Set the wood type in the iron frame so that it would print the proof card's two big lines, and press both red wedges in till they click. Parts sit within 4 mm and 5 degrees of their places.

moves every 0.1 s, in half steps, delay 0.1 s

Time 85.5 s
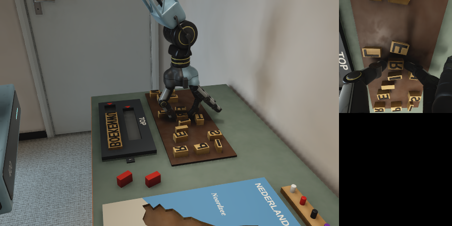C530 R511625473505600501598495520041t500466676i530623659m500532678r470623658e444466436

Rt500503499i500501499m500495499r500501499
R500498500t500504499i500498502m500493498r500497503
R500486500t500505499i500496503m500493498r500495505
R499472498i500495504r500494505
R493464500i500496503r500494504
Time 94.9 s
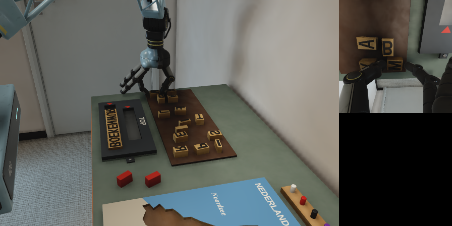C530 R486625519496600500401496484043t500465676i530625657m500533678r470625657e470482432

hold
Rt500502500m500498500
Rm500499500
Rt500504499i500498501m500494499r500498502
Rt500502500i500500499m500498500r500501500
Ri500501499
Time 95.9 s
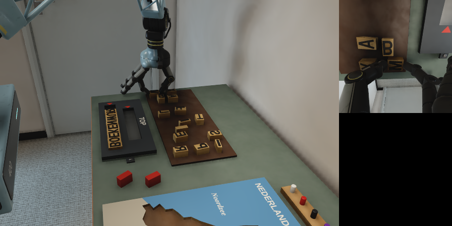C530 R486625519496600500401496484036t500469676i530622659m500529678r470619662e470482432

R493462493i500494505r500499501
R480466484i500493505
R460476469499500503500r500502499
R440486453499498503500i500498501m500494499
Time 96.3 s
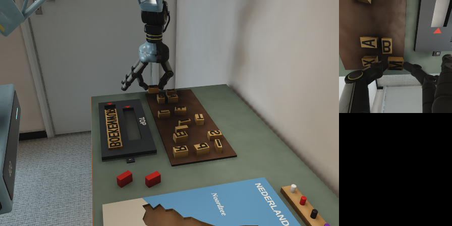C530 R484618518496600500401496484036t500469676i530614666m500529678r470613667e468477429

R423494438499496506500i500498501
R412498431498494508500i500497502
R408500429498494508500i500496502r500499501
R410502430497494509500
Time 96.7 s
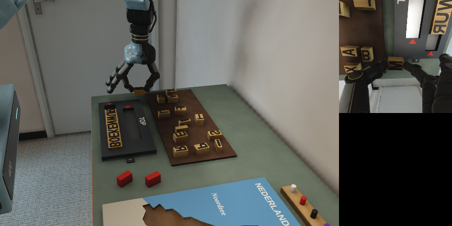C530 R469617506493600500402493481036t500469676i530609669m500529678r470614666e465468423

R414502435497494509500i500497501r500499500
R423502441
R441508455499498506500
R459512470r500495503
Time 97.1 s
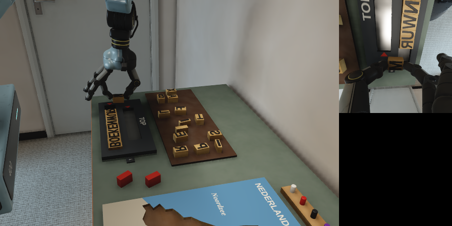C530 R452617492488599498403488478036t500469676i530605671m500529678r470612667e461461418

R483512485r500493504
hold
hold
hold
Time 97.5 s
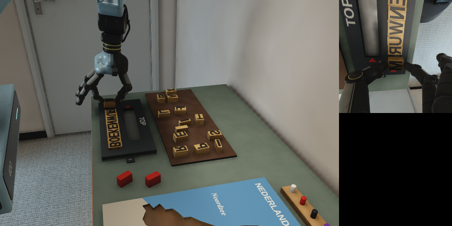C530 R446619488487599498403487477036t500469676i530605671m500529678r470606670e460460418

R500508500497498499500
R498516501
R498520501e495510518
R502514499
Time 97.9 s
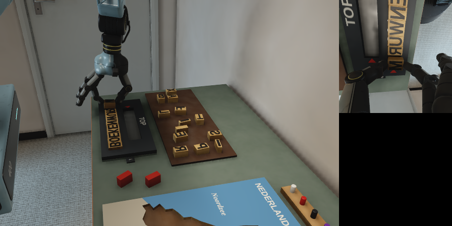C530 R446621488487599496404487477036t500469676i530605671m500529678r470606670e460461419

R504506499
R506502501
R503502501
R502502499
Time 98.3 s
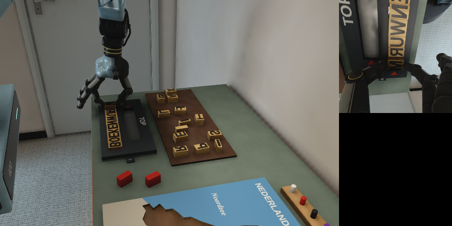C530 R447623488487599496404487477036t500469676i530605671m500529678r470606670e460462421

R499504496501500494500
R497504495501500490500
R496502493501500487500
R497504495503500486500
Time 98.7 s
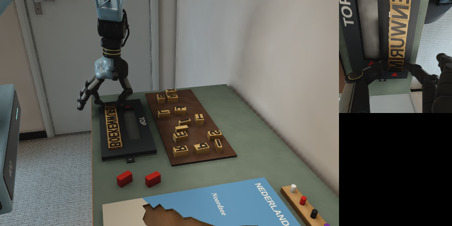C530 R447623488490599497403490477036t500470676i530605671m500529678r470606670e457461422

R497504495504500488500
R496504498504500488500
hold
R499502498
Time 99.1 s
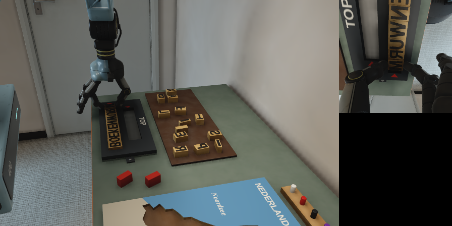C530 R446624487499600499403499477036t500470676i530605671m500529678r470606670e449458424

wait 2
Rt500501499m500497499
Rt500501500m500501500
Rt500499500
Rm500501500
Rt500499500m500501500
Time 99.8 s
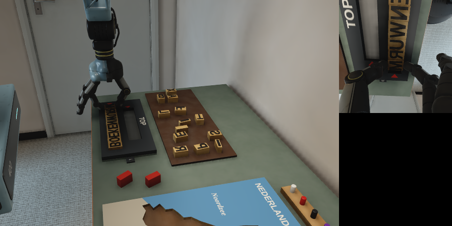C530 R446624487500600500403500477038t500469676i530605671m500530678r470606670e447458425

Rt500498500m500502500
Rt500497500m500503500
Rt500497500
R500492500t500497500m500503500
R500478500
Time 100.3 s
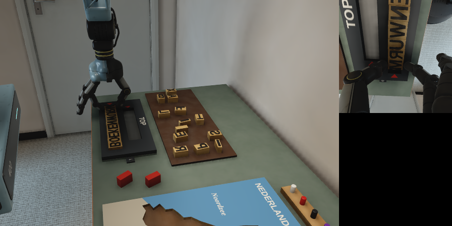C530 R446624487500600499403500477042t500467676i530605671m500532678r470606670e447458425

R508466494i500506496m500501500r500506496
R521464484t500500501i500512493m500499500r500512492
R541472471i500515490r500514490
R563482454498498501500t500501500i500512491r500512492
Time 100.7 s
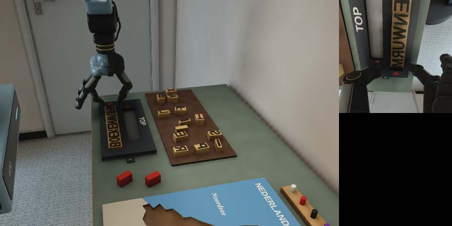C530 R449618485500600500403500477044t500465676i530614665m500533678r470614665e448454420

R581492442499496503500i500507494
R593498434499494503500i500505496r500504497
R595500430499494503500r500502498
R593500431499494503500
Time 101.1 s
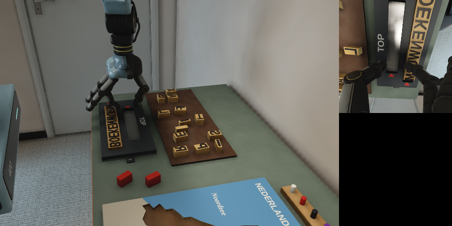C530 R466616473499600499404499474043t500466676i530624657m500533678r470624658e457452410

R593500431501494502500
R596500432501494502500
R595500430499496503500e542504444
R596500432498496501500e540506445
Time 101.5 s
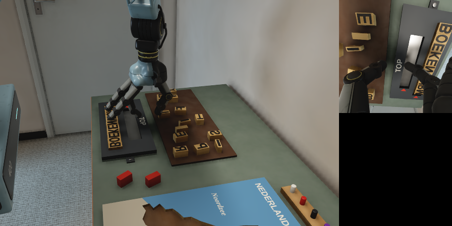C530 R483616461497600500405497470043t500466676i530625657m500533678r470624657e468452397

R591500435498496501500e540508445
R583502438500496500500e540510447
R570506449500496500500e531512460
R548514464e525514476
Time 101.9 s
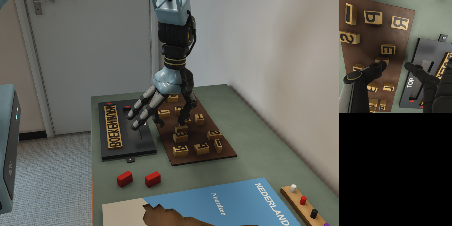C530 R504617446496600499406496467043t500466676i530625657m500533678r470625657e477454385

R527514480e516512492
R513508491e506504501
hold
hold
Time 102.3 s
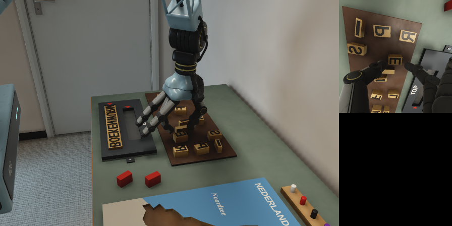C530 R509619442496600499406496466043t500466676i530625657m500533678r470625657e481456382

R500506500
R502514499
R500520500
R500522500
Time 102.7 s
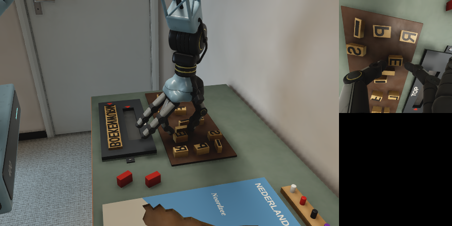C530 R510621442496600499406496466043t500466676i530625657m500533678r470625657e481457383

R499522498
R500518500
R500510500
hold
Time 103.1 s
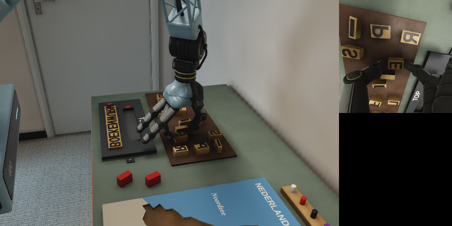C530 R510625442496600499406496466043t500466676i530625657m500533678r470625657e483460385

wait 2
Rt500503500m500497500
Rt500504500m500496500
Rt500504500m500496500
Ri500499501m500497499r500499501
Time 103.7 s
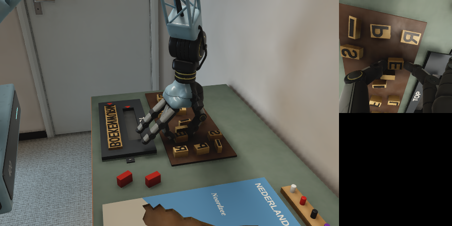C530 R510625442496600499406496466038t500469676i530625657m500530678r470625657e483460385

Rt500503499i500496504m500495499r500493506
Ri500493506
R500492500t500504499i500493506m500494499r500492506
R500478500i500494505r500492506
R496466501500502500500i500496503r500492506
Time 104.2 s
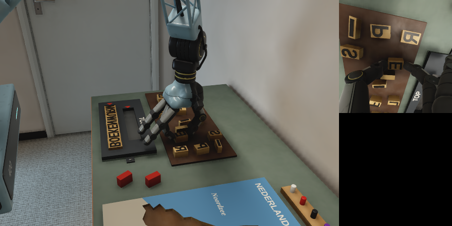C530 R510625442496600499406496466036t500469676i530619662m500529678r470618663e483460385

R486462500i500497502r500492505
R465470502501502502500
R442480503499504503500i500497502r500495503
R417492502497508507500i500496503
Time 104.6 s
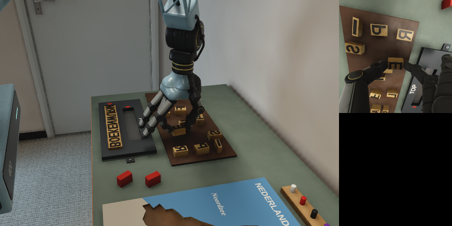C530 R508618442496600499406496467036t500469676i530614666m500529678r470609669e479455382

R398498505497510509500
R393500506498510511500
R401502506498510511500
R421504504498508508500
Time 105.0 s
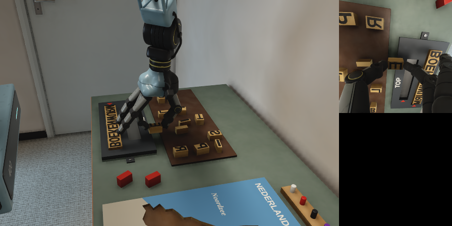C530 R487617443491600498404491473036t500469676i530610669m500529678r470605671e473451385

R443512501
R465512502499502503500
hold
R497502499
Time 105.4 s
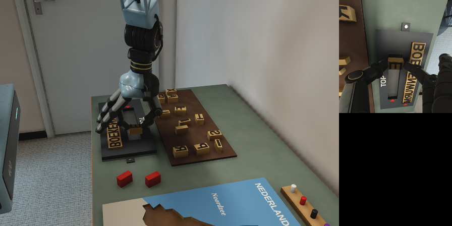C530 R474619444488599497403487477036t500469676i530610669m500529678r470605671e470450388

hold
hold
R500508500498500501500e498504511
R499516498e500508519
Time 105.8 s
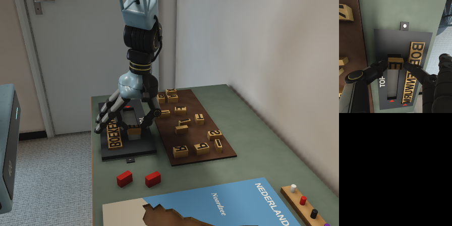C530 R474619444487599497404487477036t500469676i530610669m500529678r470605671e470450388

R500520500497500499500e505510518
R502514499
R503508501
R504504502
